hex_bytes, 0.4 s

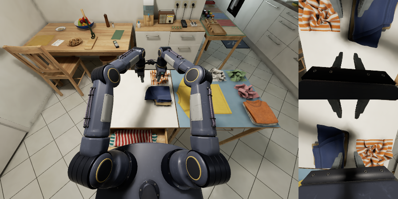R 66 624 618, -14 99 -2, -14 0 99, 36. L -52 625 612, 7 100 0, 1 0 -100, 34. Base. Head 0 56. Camera 1571, 0 83 56, 100 0 0

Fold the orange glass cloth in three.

8087FC804800800800ACF7FC8047FD800800800B058517787FE800800
